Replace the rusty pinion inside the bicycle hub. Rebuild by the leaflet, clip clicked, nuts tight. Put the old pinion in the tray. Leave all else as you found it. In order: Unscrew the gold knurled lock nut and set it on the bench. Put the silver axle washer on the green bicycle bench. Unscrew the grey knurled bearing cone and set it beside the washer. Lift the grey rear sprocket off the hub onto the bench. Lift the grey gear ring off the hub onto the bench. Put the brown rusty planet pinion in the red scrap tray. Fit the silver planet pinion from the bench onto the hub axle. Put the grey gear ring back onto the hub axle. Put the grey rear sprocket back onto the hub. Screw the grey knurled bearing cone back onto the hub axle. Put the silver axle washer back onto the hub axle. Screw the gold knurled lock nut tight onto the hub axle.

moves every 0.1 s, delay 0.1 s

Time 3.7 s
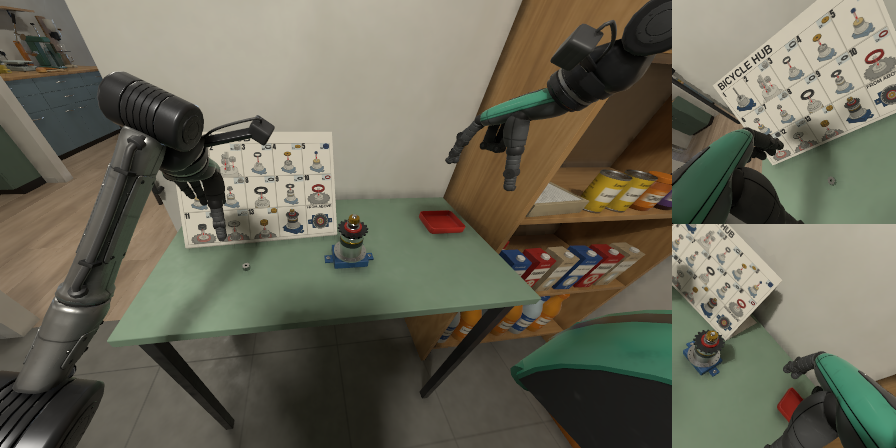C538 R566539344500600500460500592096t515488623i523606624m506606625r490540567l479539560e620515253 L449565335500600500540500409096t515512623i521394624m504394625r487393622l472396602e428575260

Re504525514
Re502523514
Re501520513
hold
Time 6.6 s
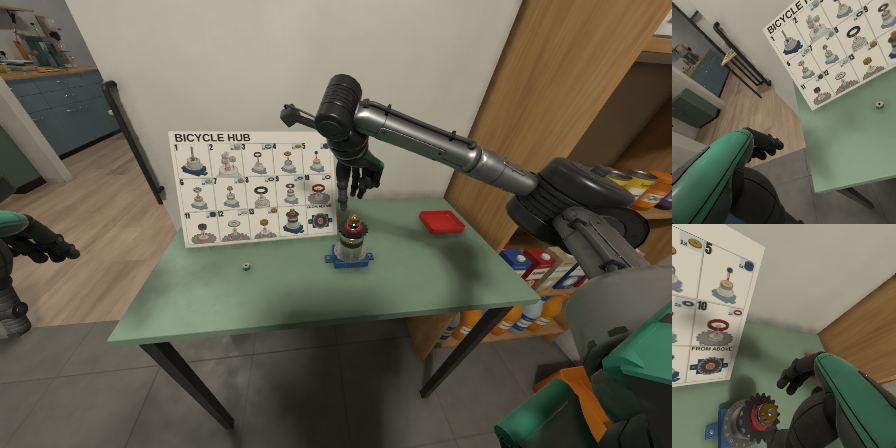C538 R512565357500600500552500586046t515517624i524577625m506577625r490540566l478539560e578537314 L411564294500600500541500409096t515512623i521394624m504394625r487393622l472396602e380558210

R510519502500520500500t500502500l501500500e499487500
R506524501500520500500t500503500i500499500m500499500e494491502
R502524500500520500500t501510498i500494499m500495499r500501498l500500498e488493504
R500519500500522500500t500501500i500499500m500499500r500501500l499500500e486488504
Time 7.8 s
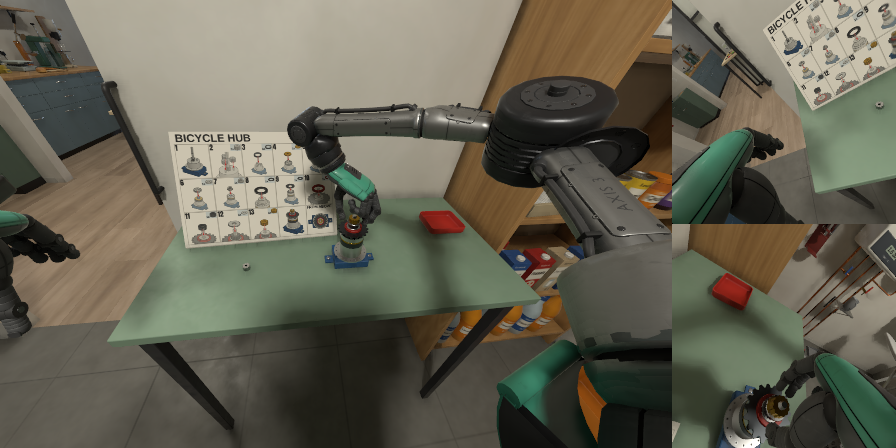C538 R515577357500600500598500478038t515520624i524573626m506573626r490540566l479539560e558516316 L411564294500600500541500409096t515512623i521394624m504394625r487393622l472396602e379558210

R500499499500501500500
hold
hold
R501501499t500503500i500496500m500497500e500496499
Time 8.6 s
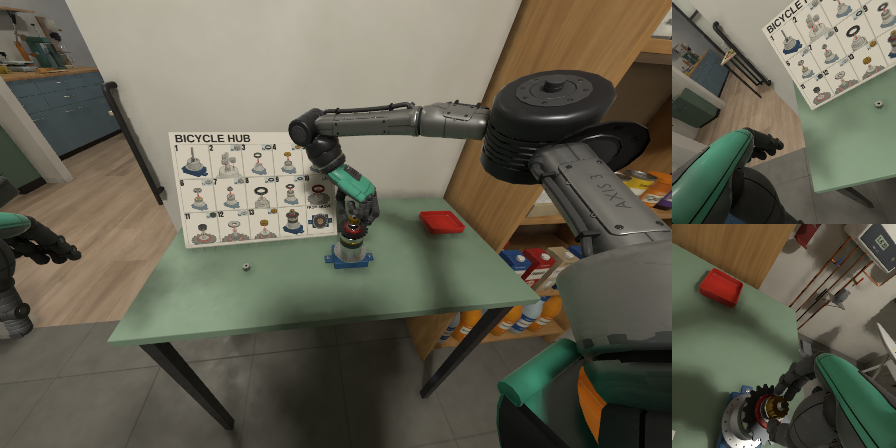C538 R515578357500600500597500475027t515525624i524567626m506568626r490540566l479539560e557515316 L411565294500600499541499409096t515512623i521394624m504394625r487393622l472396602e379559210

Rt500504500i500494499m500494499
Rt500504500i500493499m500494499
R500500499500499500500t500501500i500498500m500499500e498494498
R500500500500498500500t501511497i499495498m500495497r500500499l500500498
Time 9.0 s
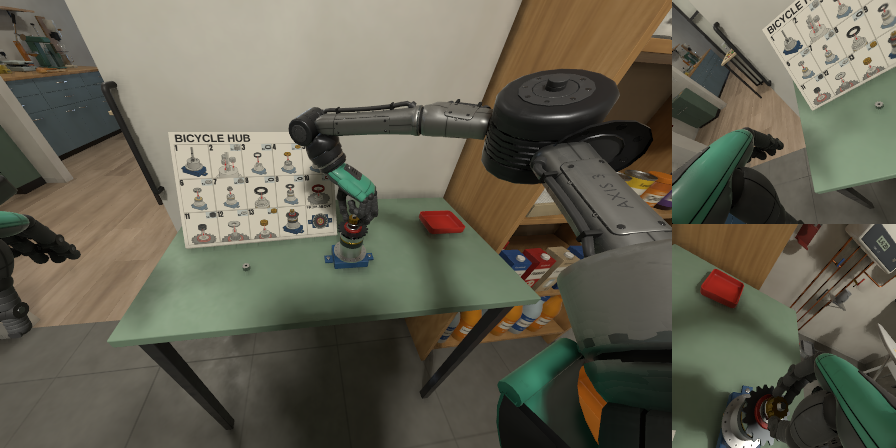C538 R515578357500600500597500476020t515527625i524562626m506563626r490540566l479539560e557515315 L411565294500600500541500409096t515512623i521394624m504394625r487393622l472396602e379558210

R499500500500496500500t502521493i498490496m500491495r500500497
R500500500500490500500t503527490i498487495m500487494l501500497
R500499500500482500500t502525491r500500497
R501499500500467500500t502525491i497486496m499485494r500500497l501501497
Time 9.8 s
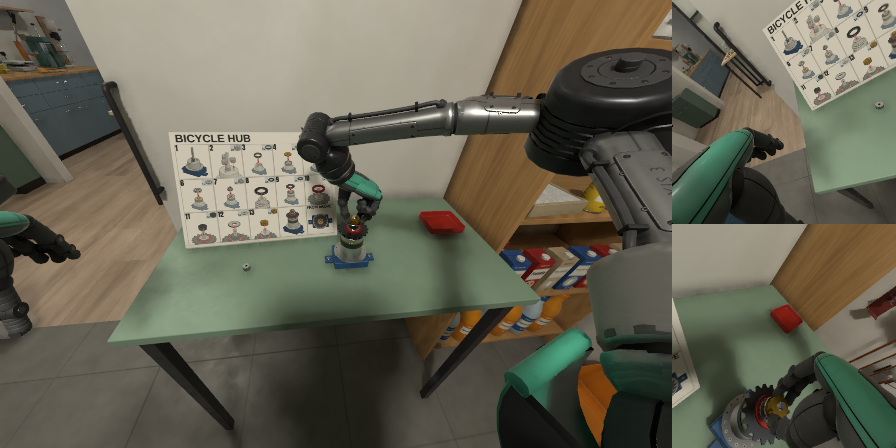C538 R515578357500600499581500559017t517529624i524562626m505561625r491540559l479540554e572510311 L411565294500600499541500409096t515512623i521394624m504394625r487393622l472396602e380559210

R500500499500443500500t500526491m501489495r500501498l500501498
R500500499500443501500
R500499499500446501500
R501499499500464501500t500525491m499487494r499501499l500501499
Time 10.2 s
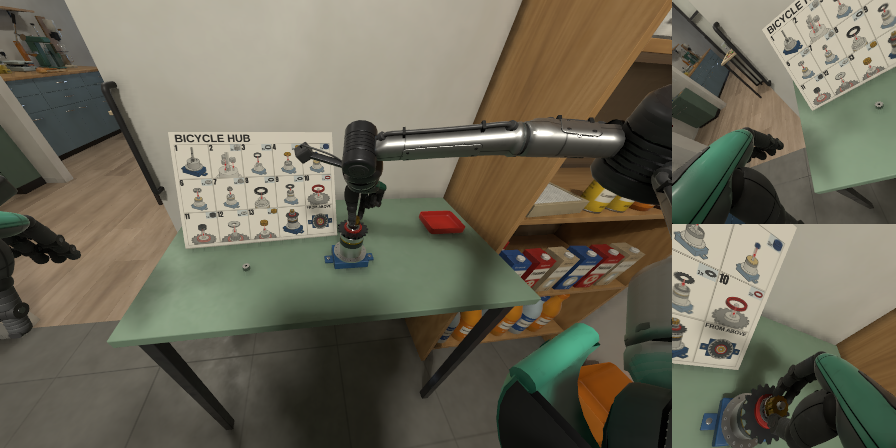C538 R515578357500600500524500597017t516530624i524562626m506562626r491541557l479541552e587514305 L411565294500600499541499409096t515512623i521394624m504394625r487393622l472396602e379558210

hold
hold
Rt500524491r500502499
R500500499500497500500
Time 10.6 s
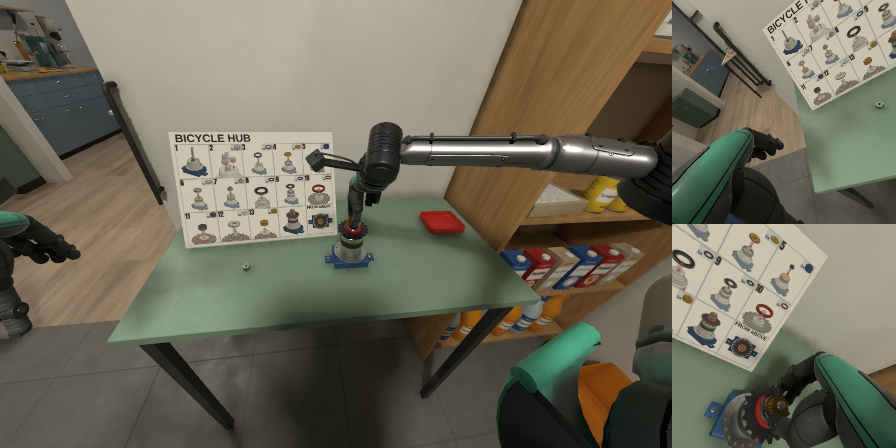C538 R516578356500600500502500600017t516531624i524563626m505562626r490542557l478542551e595519301 L411565294500600499541499409096t515512623i521394624m504394625r487393622l472396602e380558210

R500500499500480500500t499522492i498486495m501488494
R499500499499462500500t499521492
R499500499499451501500t500520493m500488495
R499500499499449501500i498487496e517513486
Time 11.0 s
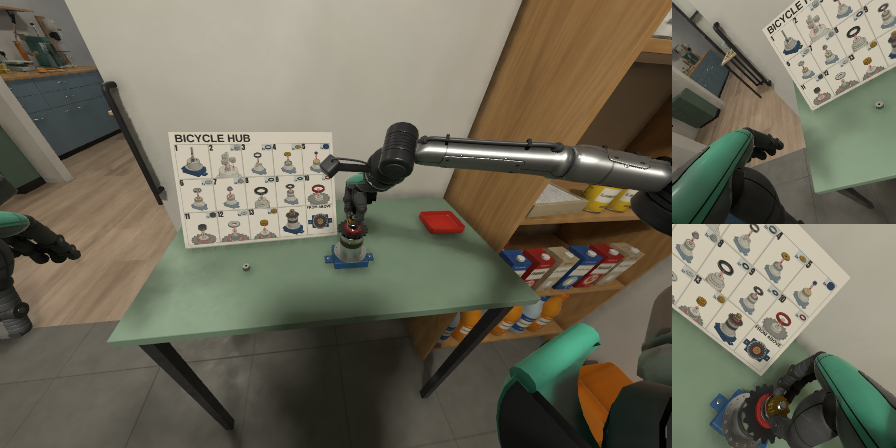C538 R515578357501600500468500595017t514530624i524562625m506563626r490543556l478542551e599522298 L411565294500600499541500409096t515512623i521394624m504394625r487393622l472396602e379558210

R500500499499449501500t502519493i498488496
R500499499500450500500
R500499500500451501500
R500499500499451501500t503519494m500488495
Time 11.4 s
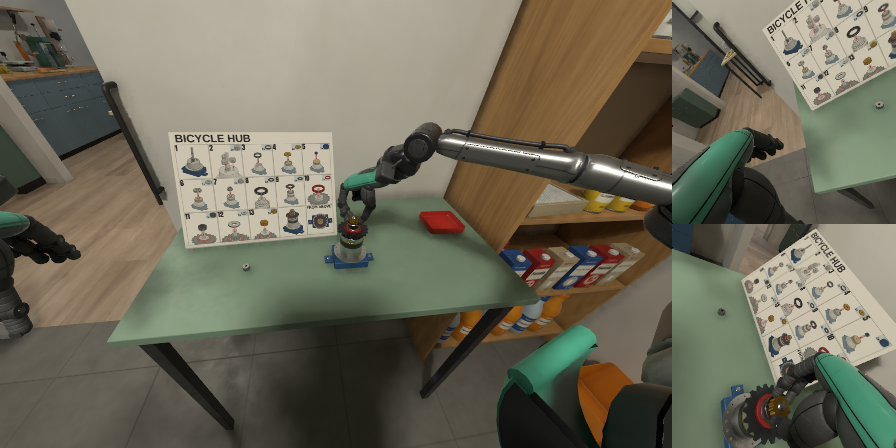C538 R515578357501600501414500551017t513530624i525561625m505563626r490543556l478542551e604527295 L411565294500600499541500409096t515512623i521394624m504394625r487393622l472396602e380558210

R500499500499450501500
R500499499500450501500m500489495
R499499499500464501500
hold
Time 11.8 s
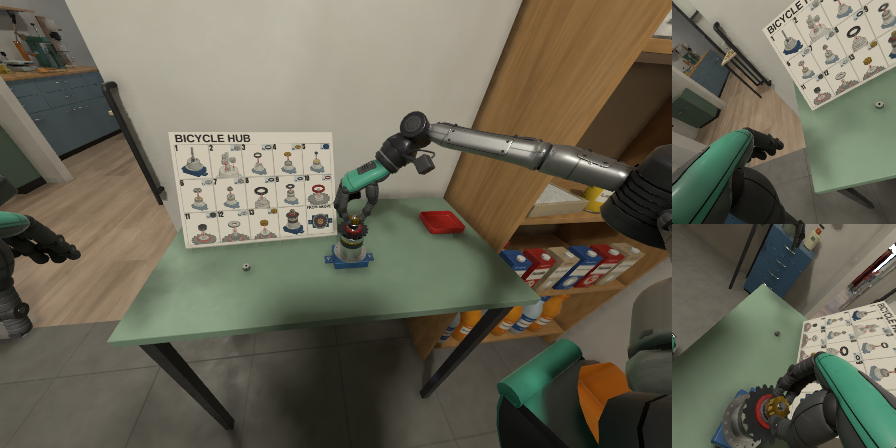C538 R515578357499600500401500486017t514529624i524561625m505562625r490543556l478542551e597527302 L411565294500600499541500409096t515512623i521394624m504394625r487393622l472396602e380558210

Rt502519494i498491497m500491496
Rt501517495i498492498m500492497
R500499499500499499500t502518494i498491497m500491496
R501499499500484499500t502521493i498490496m500490495
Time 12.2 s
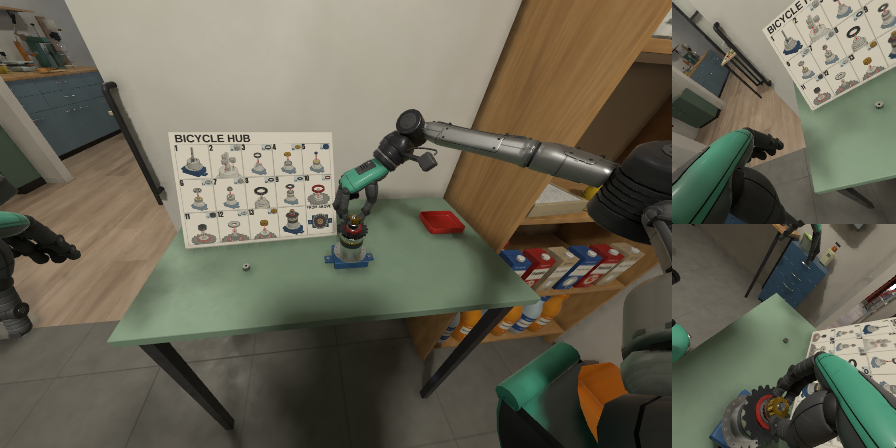C538 R515578357499600500402499479018t515529624i524561626m505562625r490543556l478542551e594527304 L411565294500600499541500409096t515512623i521394624m504394625r487393622l472396602e379558210

R501499499500464500500
R500499499500452500500t502518494e460497523
R500499500500449500500t502514496i498492498m501492497
R500499500500449500500t502515496
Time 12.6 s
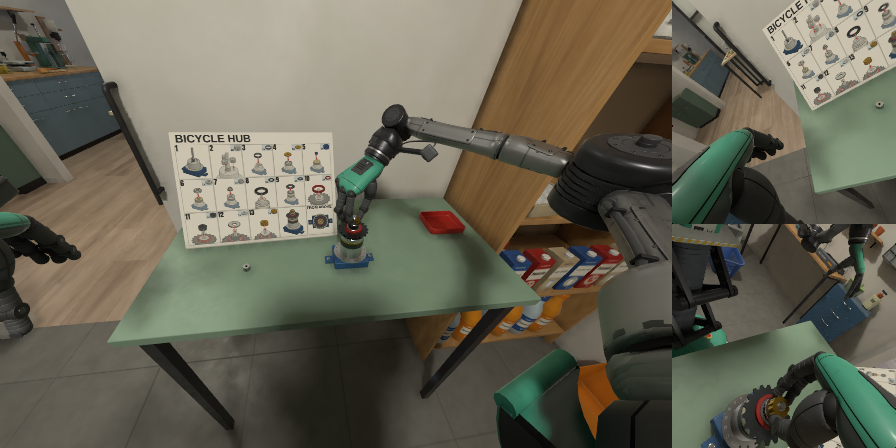C538 R515578357500600500424500435017t515529624i524561625m506562625r490543556l478542551e585527310 L411565294500600499541500409096t515512623i521394624m504394625r487393622l472396602e380559210

R500499500500449500500t501517495i498490497m500491496e453500516
R500499500501449499500t500516495
R500500500501448499500t501517495e459494508
R500500500501448499500t501519494m500490496e462482503
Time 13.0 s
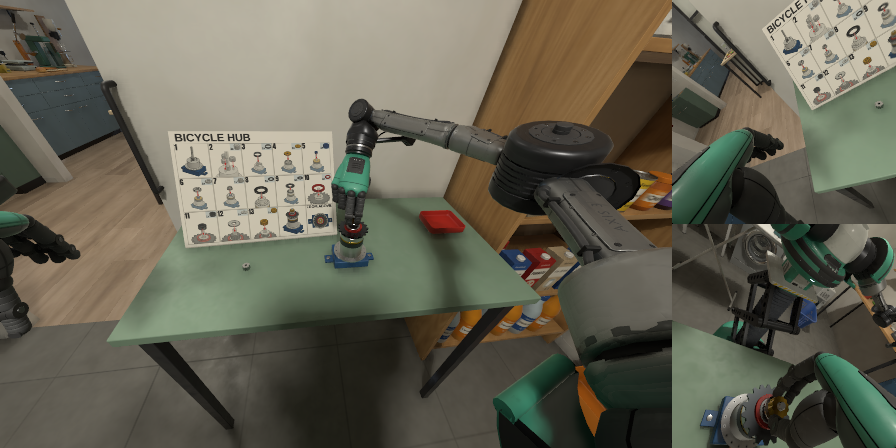C538 R515577357499600500485500401018t516529624i524562626m506562625r490543556l478542551e567526317 L411564294500600499541499409096t515512623i521394624m504394625r487393622l472396602e380558210

R500499500501450499500t501520493i498489496e467472498
R500499500501465499500e479477497
Rm499490495
hold
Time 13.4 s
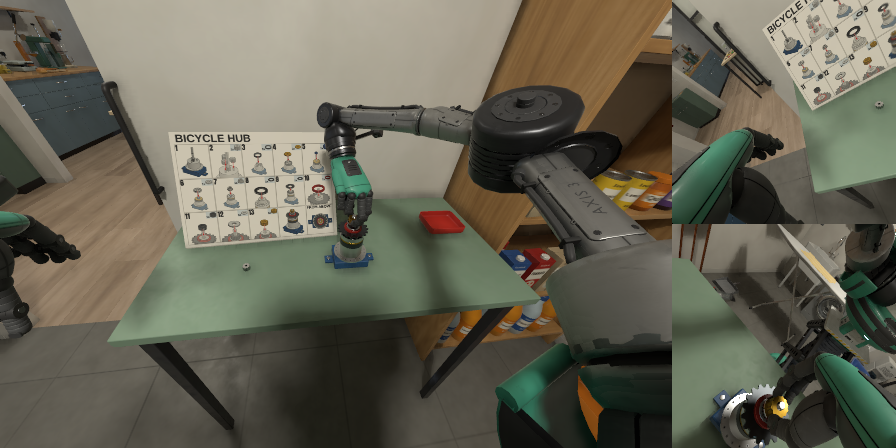C538 R515577357499600499542500409018t516529624i524562626m507562626r490543556l478542551e554519317 L411565294500600499541499409096t515512623i521394624m504394625r487393622l472396602e380558210

hold
R501499500t500517495i498490497m500491496
R501499500500502500500t500507499i499496499m500496499
R501499500500509500500t500499500i500501500m500501500
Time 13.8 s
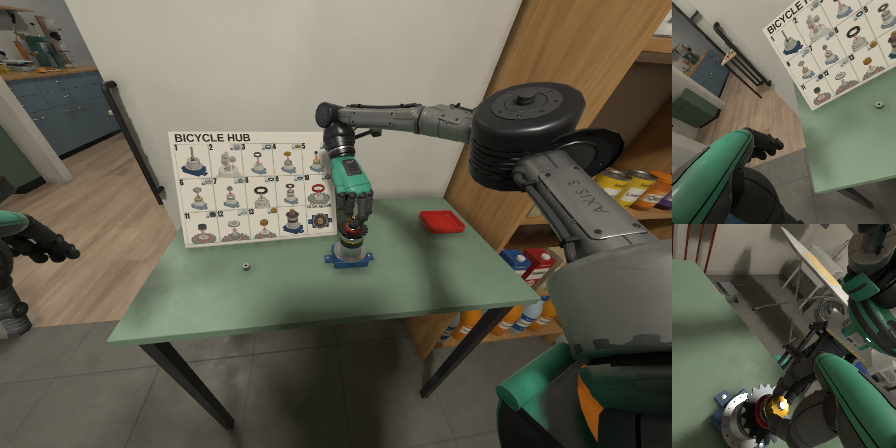C538 R515577357500600500542500409018t516529624i524562626m506562625r490543556l478542551e554518317 L411564294500600500541500409096t515512623i521394624m504394625r487393622l472396602e379558210

R501500500500518500500i500501500
R501500500500534500500t500499500i500502500m500502500e515501499
R501500500500548500500t501499500i500502500m500502500
R501500500500556500500t501498500i500503500m500503500
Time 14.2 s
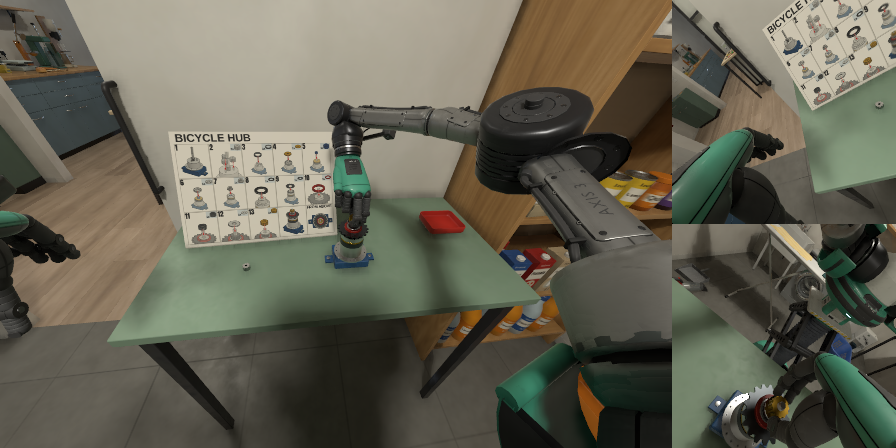C538 R515577357500600500509500400022t516527624i524564626m506564626r490543556l478542551e557519317 L411565294500600500541500409096t515512623i521394624m504394625r487393622l472396602e380558210

R501500499500558500500e551512492 Le500501500
R501499499500558500500t499500500i500503500m500503500r500498504l500499501
R501499500500558500500i500501500r500499503l501498505
R500498500500558501500r500498506l500499504e553502475
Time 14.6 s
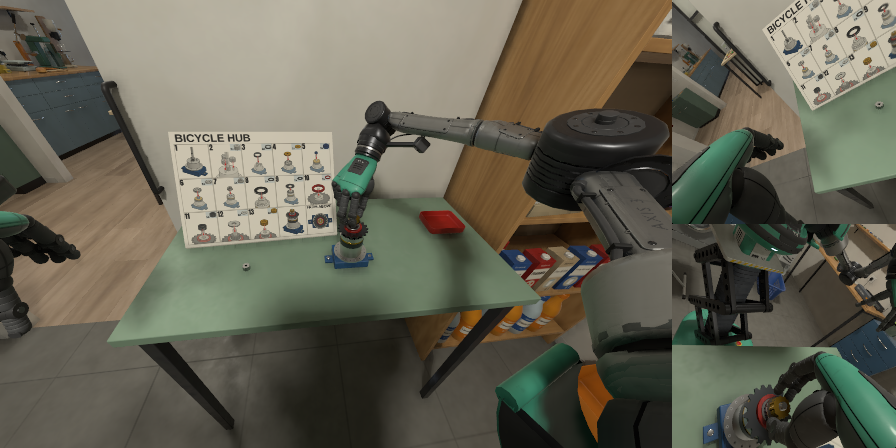C538 R515578357501600500435501424027t516526624i524568626m506567626r490542558l478541552e574522313 L411565294500600499541499409096t515512623i521394624m504394625r487393622l472396602e379559210

R500499499501558501500r500500504l500499502
R500499498501558501500m501500500r500500504l500500502
R500499499501557501500r500500502
R500499499501554501500r500500502
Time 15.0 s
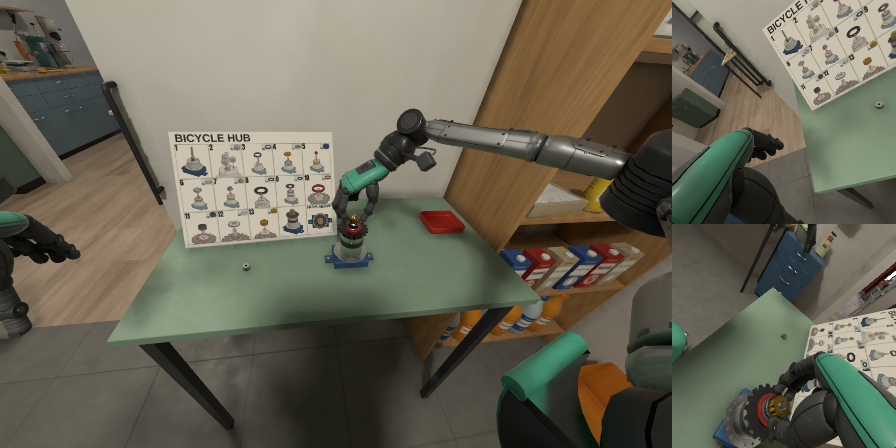C538 R515578357501600500400501505027t515526624i524568626m506568626r490541564l478540557e598524300 L411565294500600499541500409096t515512623i521394624m504394625r487393622l472396602e379559210

R499500499501551501500r500500502l500500502
R499500499501548501500
R499499499501546501500r500499501e508508494
R499499500501547500500l501500501
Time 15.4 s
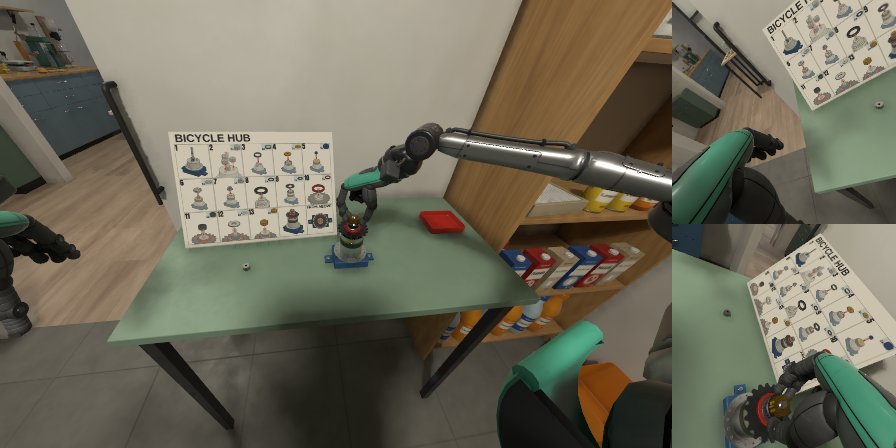C538 R515578357500600499421500561027t515526624i524568626m507568626r490541565l478540558e604525295 L411565294500600499541500409096t515512623i521394624m504394625r487393622l472396602e380559210

R499500500500550499500e492501510
R498499500501553499500
R499500500501556499500l500499501
R499499500501557499500e461478526
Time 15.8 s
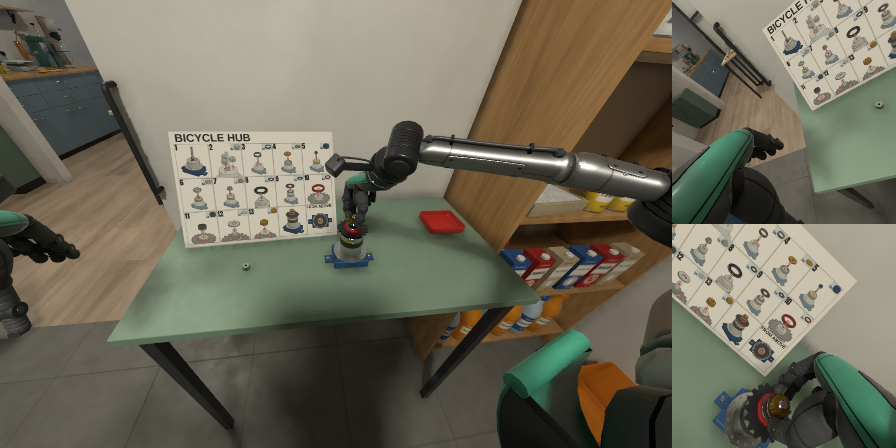C538 R515578356499600499480501598027t515526624i524568626m507568626r490540566l479540559e601526298 L411564294500600500541500409096t515512623i521394624m504394625r487393622l472396602e379559210

R500499500500558499500
R500500500500558499500e450477524
R500500500500557499500
R500499500500557498500e449489518
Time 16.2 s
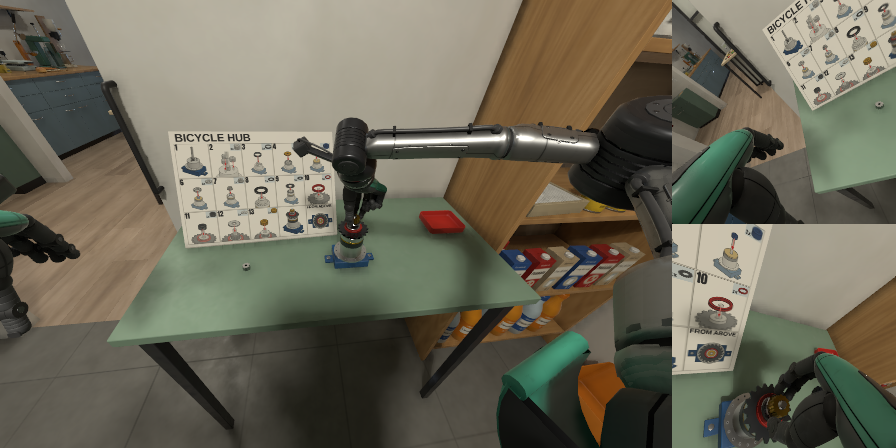C538 R515578357498600500565501576027t515526624i524568626m507568626r490540566l479539560e580516310 L411565294500600500541500409096t515512623i521394624m504394625r487393622l472396602e380559210

R500501499499558498500e451492514
R500500499499558498500e452489509
R500499499499558499500e459493506
R500499499499553499500e465494503
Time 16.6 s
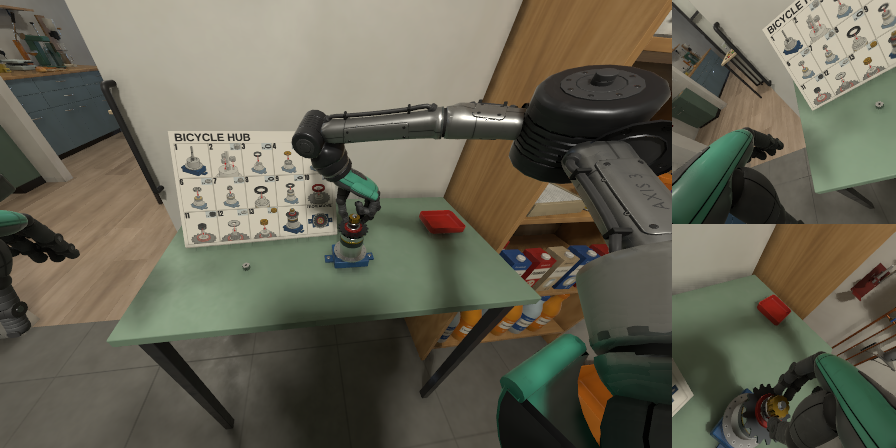C538 R515577356500600500599500516027t515526624i524568626m507568626r490540566l479539560e565513313 L411564294500600500541500409096t515512623i521394624m504394625r487393622l472396602e380558210

R500499499499535500500
R500499500500514500500
hold
hold
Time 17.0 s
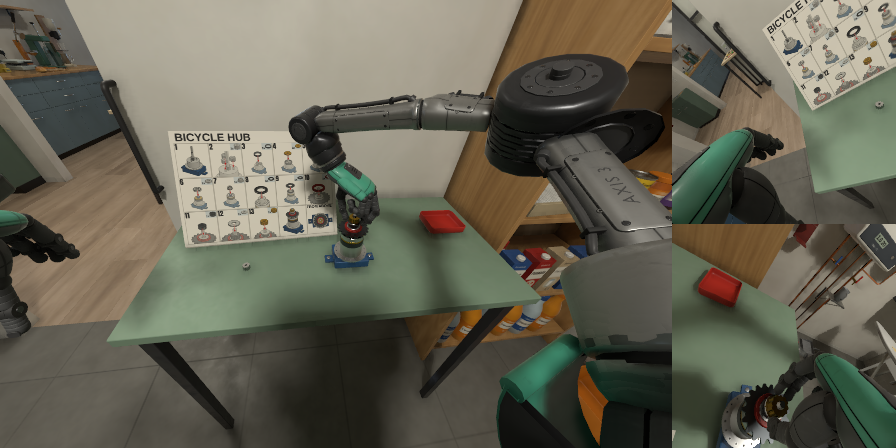C538 R515577356500600500597500474027t515526624i524568626m507568626r490540566l479539560e556512315 L411564294500600500541500409096t515512623i521394624m504394625r487393622l472396602e380559210

Rt500503500i500495500m500496500
R501500500500499500500t500505500i500493500m500494500
Ri500493500m500494500
R501500500500498500500t500499500i499498500m500494500
R500500500500497500500t500502499i499496499m500499499
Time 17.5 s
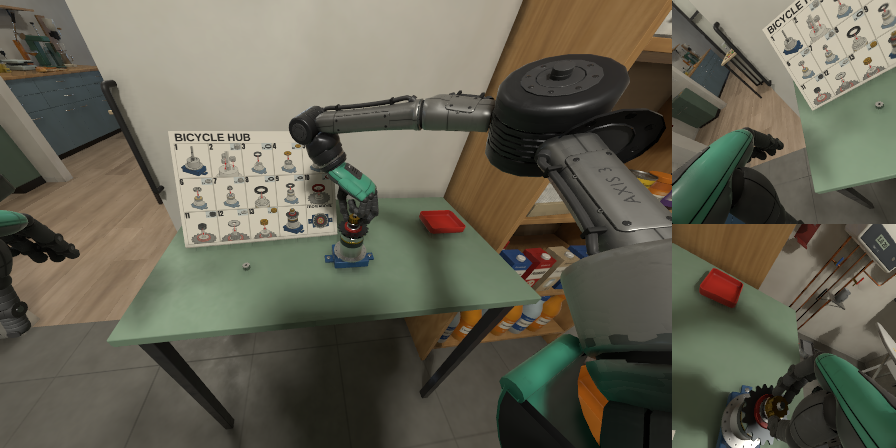C538 R515577356500600500597500475020t515528625i525563626m507563626r490540566l479539560e557512315 L411564294500600500541500409096t515512623i521394624m504394625r487393622l472396602e380559210

R500500500500495500500t501511497i499493498m499496498r500500499l500500499
R499500500500491500500t501519495i499490497m499493497r500500497l501500497e502495498
R499500500500483500500t501521494i498489496m499491496
R500500500500467500500i498489496r500500497l501501497
